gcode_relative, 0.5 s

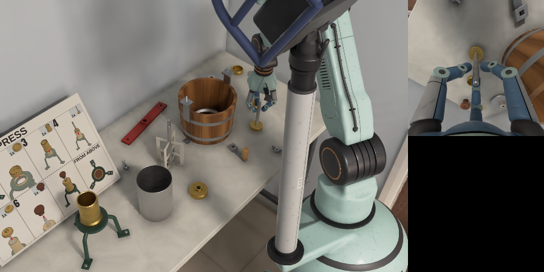R 432 -37 97, 0 0 -100, 76 65 0, 20, tips 0 -18 147, 16 9 147, -16 9 147. Base. Camera -568 685 1205, 62 -32 -72, -44 -90 2

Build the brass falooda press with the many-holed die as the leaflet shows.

G91 G1 X-1.4 Y0.5 Z1.0 A-0.2 B-0.1 C-1.2 S6.9
M100 (thumb) 0.0 2.1 -0.7
M100 (index) -2.6 -0.6 0.4
M100 (middle) 6.2 -3.4 0.2
